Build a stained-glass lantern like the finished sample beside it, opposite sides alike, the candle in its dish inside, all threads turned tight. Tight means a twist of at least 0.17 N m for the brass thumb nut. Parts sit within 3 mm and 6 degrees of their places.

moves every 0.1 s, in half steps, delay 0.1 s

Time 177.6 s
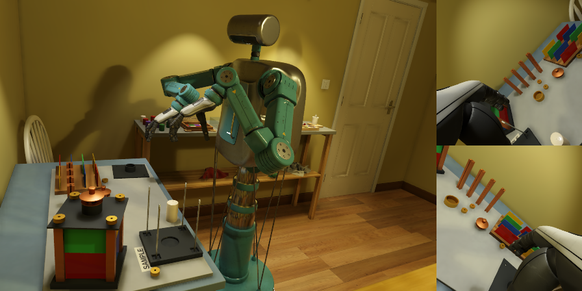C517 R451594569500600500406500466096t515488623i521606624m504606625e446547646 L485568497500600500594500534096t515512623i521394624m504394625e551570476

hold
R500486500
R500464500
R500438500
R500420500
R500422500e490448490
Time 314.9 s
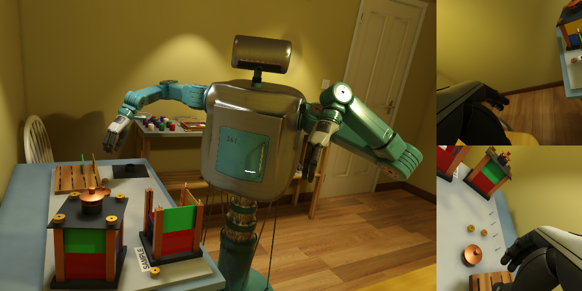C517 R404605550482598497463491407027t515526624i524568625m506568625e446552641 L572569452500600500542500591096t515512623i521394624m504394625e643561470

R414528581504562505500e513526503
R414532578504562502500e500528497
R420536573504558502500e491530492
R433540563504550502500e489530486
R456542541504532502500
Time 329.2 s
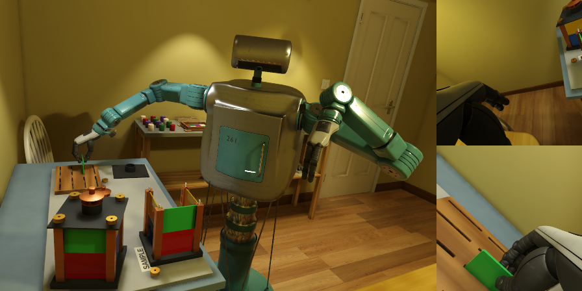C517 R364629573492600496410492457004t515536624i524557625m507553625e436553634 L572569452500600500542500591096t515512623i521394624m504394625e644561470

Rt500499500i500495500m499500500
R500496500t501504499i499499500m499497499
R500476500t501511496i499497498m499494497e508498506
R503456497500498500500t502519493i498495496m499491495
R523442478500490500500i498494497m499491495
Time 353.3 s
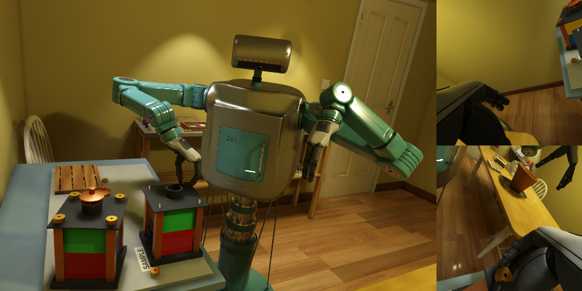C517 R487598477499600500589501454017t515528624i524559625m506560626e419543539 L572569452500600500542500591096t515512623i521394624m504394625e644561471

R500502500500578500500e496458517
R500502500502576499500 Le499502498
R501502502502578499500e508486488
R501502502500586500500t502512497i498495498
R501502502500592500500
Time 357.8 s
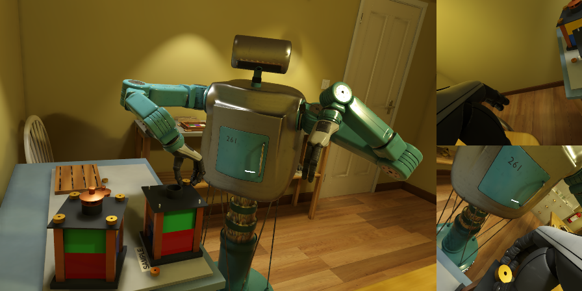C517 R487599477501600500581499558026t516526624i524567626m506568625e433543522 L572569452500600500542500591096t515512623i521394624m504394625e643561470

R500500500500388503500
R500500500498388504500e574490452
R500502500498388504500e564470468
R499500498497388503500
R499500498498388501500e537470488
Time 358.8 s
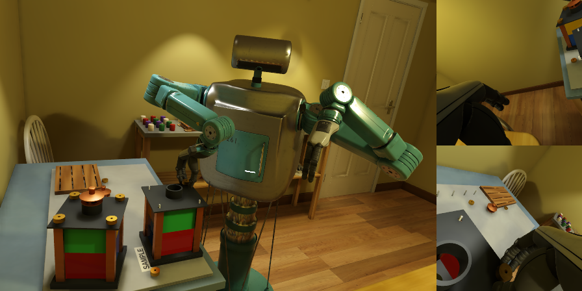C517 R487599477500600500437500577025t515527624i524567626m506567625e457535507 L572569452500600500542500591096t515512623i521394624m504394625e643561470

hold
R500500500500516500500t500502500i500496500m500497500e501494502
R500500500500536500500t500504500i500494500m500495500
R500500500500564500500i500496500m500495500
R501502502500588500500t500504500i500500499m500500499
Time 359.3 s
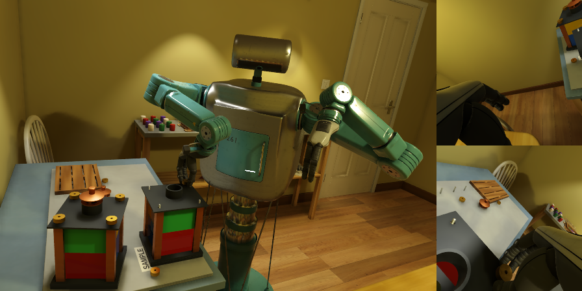C517 R487598477500600500452500587021t516529624i524565626m506564626e458535507 L572569452500600500542500591096t515512623i521394624m504394625e644561471

R500502500500598500500t500501500i499496499m500499499e469512513
R500500500500600500500t501505499i499494499m500497499
R500498500500600500500t501508498i499492499m500495499
R500500500500600500500t502509497e438502538
R500500500500600500500t502511497i499493498m500496499
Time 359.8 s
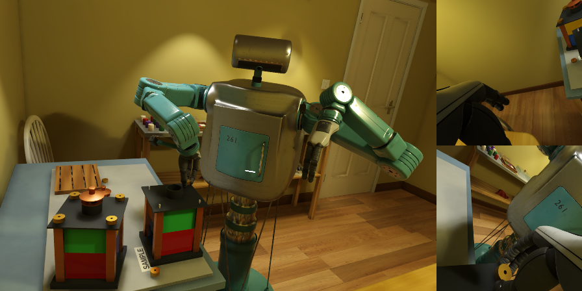C517 R487599477500600500539500592018t514529624i524563626m506561625e448539511 L572569452500600500542500591096t515512623i521394624m504394625e644561471

R500500500500600500500t503512497e432488553
R498500501500600500500
R498498501500600500500
R500500503499600498500t503511497e442476568
R500500503499600498500
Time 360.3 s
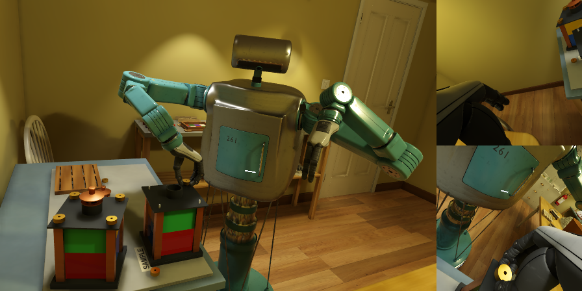C517 R487599477499600500597501523017t514529624i524562626m507560625e431537525 L572569452500600500542500591096t515512623i521394624m504394625e644561470

R501500504500600500500e467448561
R503500503500596500500
R503498503500586500500t505512497e516408529
R505500503500574500500
R505500503500562500500
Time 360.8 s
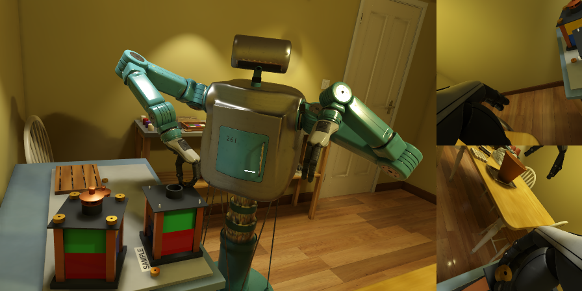C517 R487599477500600500581500441017t513529624i524562626m507560625e425521538 L572569452500600500542500591096t515512623i521394624m504394625e643561470

R503498503500538500500
hold
hold
hold
R505498503500482503500t504508498i499496499m500498499
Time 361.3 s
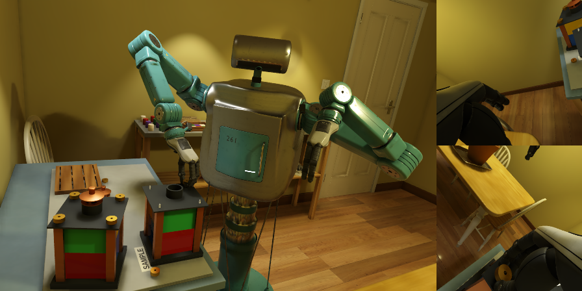C517 R487599477501600501564500424017t514529624i524562626m507560625e437504537 L572569452500600500542500591096t515512623i521394624m504394625e643561470

R507498505500464503500t501502500i500499500m500499500
R501498504500444503500t499499500i500501500m500501500e430612509
R500498503498426501500t499499500i500501500m500502500
R500500503500414500500t499498500i500501500m500502500e479594478
R498502501500402500500t500497500i500502500m500502500
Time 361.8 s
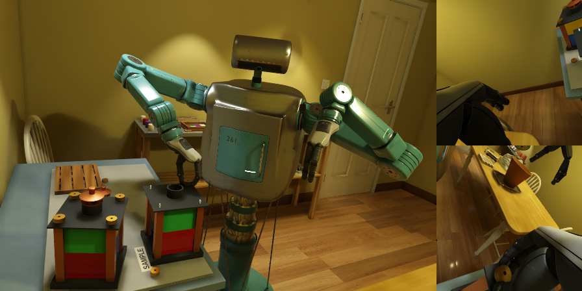C517 R487598477500600500592500460021t514527624i525564626m506562625e423525538 L572569452500600500542500591096t515512623i521394624m504394625e643561470

R500502500500392500500i500502499m500502499e532554438
R500502500500390500500t500500499
R501500502500390500500t500501500e563524425
R500500503500390500500
R498500501500390503500e576504435
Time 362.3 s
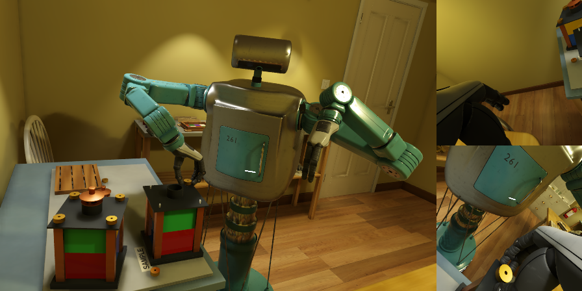C517 R487598477501600500584499554025t514526624i525566625m506565624e432538523 L572569452500600500542500591096t515512623i521394624m504394625e643561470

R499502498500390503500i500501500m500501500
R500500500500390503500m500501501e574494452
R498500501498390501500m500501501
R497500500497390503500t501500500i499500500e549484478
R500500500498390501500
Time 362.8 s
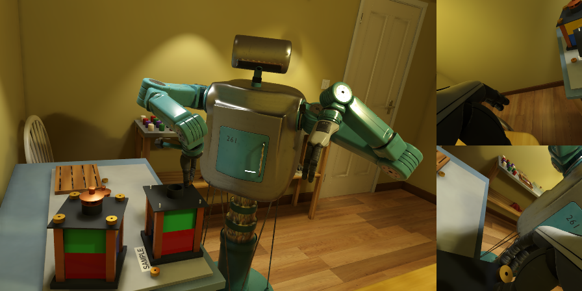C517 R487598478501600500499500600025t514526624i525567625m507566625e451539509 L572569452500600500542500591096t515512623i521394624m504394625e643561470

R500500500500408503500
R500500500501450502500
R500500500500484500500
hold
Rm500501500
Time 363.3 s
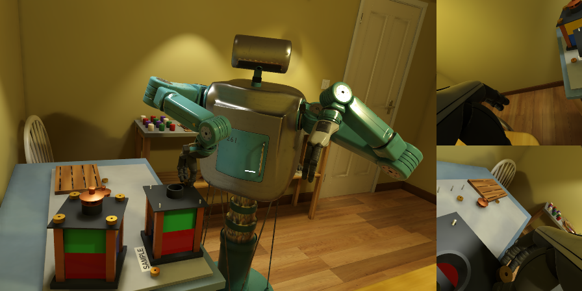C517 R487598478500600500448500585026t515526624i524567625m507566625e457537507 L572569452500600500542500591096t515512623i521394624m504394625e643561470

R500500500500508500500t500505500i500496500m500495500e500496500
R499500498500522500500e498496501
R499500498500544500500t500505500i500495500m500495500
R498500501500574500500t501502499i500500499m500498499
R500500500500598500500t501506498i500499499m500496498e466512515
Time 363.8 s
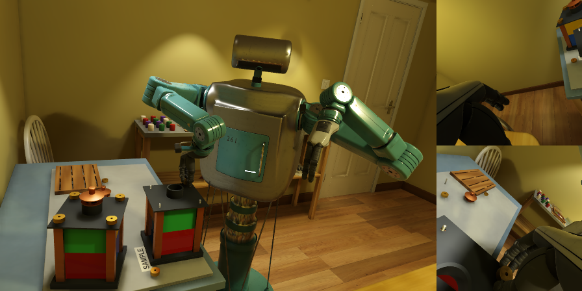C517 R487598477500600500470500595020t514529625i524563625m507564626e456537507 L572569452500600500542500591096t515512623i521394624m504394625e643561470

R499500498500608500500t502510497i499498499m499495497
R500500500500610500500t502511497i499496499m499494497e440504534
R498500501500610500500
R498498501500610500500e427496553
R500498500499610498500t501509498
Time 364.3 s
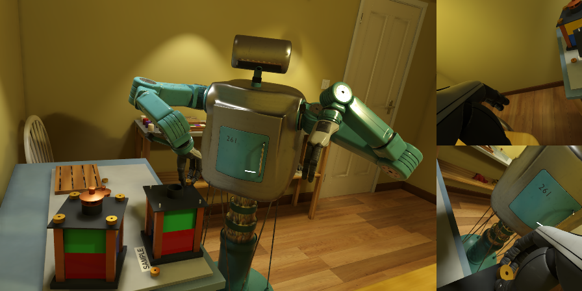C517 R487599477499600500563501577018t515531624i523563625m506563625e443540514 L572569452500600500542500591096t515512623i521394624m504394625e643561470

R500500500499608498500e429486569
R499498498499608498500
R499498498499610498500e446462576
R499500498499610498500
R500500500499602498500e487432550
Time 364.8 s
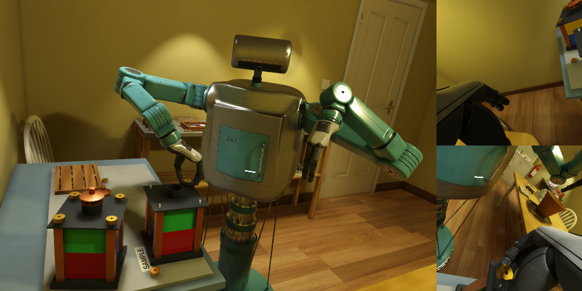C517 R487599478499600501599501487018t515531624i524564625m506563625e425534532 L572569452500600500542500591096t515512623i521394624m504394625e644561470

R500498500497580500500
R500498500498564501500
R500500497500558500500e557396494
R500498497500546497500t499505498i500497499m500497499
R500498500t499507498
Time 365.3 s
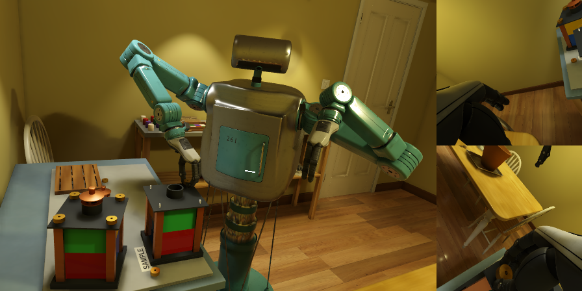C517 R487599478499600500570501428018t516530624i524564625m506562625e429513539 L572569452500600500542500591096t515512623i521394624m504394625e643561470

R499500498500506500500t499506499i500498500
hold
R500498500t500507498
Rt500508498i499496499m500496499
R502500499500494500500t500504499i499498500m500498500
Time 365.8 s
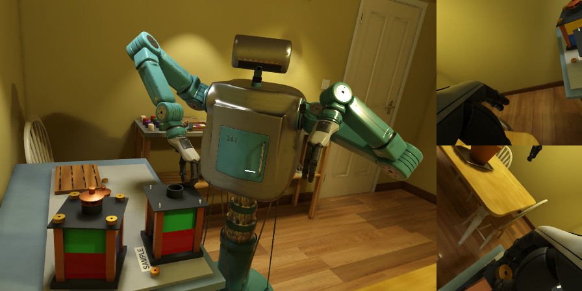C517 R487598478500600500565500424018t515530624i524564625m506563625e435505538 L572569452500600500542500591096t515512623i521394624m504394625e643561470

R503502497500480500500t500501500i500500499m500499500
R503502497500460500500t500499500i500501500m500501500
R502502499500438500500t500499500i501503500m500502500e434636502
R500500500500422500500t499499500i500503501m500503500e455638493
R497500500502410499500i500502500
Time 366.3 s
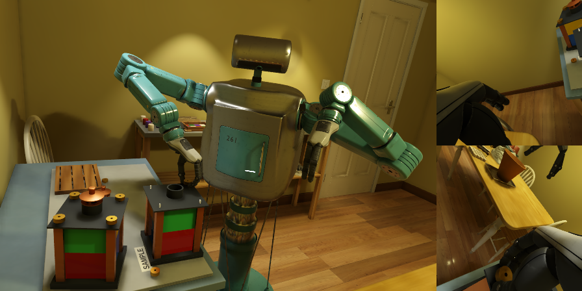C517 R488599477499600500587501451023t515527625i524565625m506564625e424524539 L572569452500600500542500591096t515512623i521394624m504394625e644561471

R498502501502398499500
R501500502500392500500m500501500
R503500500500390500500m500501500e557526427
R503500500500390500500
R500502500500390500500e575506428
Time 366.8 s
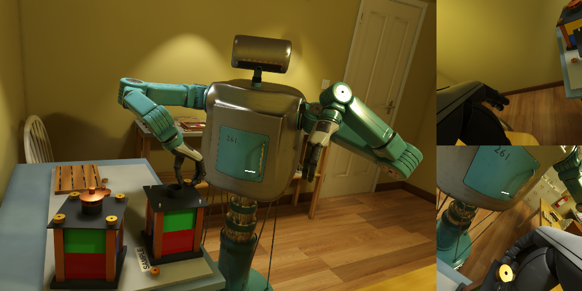C517 R487599477500600500590500543024t515527625i524566625m506566625e429542525 L572569452500600500542500591096t515512623i521394624m504394625e643561470

R500502500498390501500e577490436
R500500500500392503500
R500500500500392503500e571488457
R500500500500390503500
R500500500497390503500e552470475
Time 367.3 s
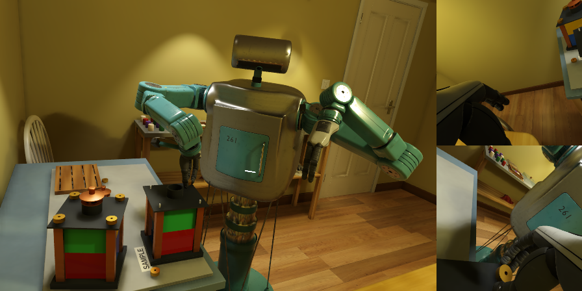C517 R488599477501600500512500599025t515527625i524566625m506566625e449542510 L572569452500600500542500591096t515512623i521394624m504394625e643561470

R500502500498392501500e540462485
R497500500500422503500
hold
R500500500500494500500
hold
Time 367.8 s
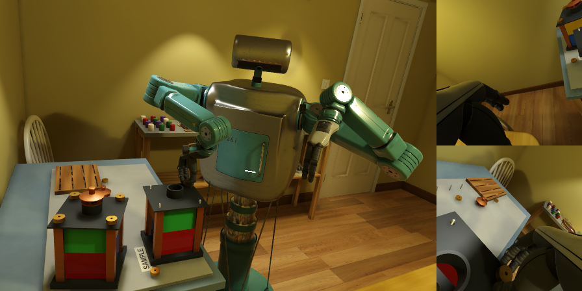C517 R488599478500600500449500586025t515527625i524566625m506566625e457536507 L572569452500600500542500591096t515512623i521394624m504394625e643561470

Rt501503499m500499500
R500500500500512500500t501507499i500496500m500495500
R500500500500528500500t500506500
R499500498500556500500t500499500i500496500m500496500
R497500500500586500500t501502499i499500500m500499499e475508510
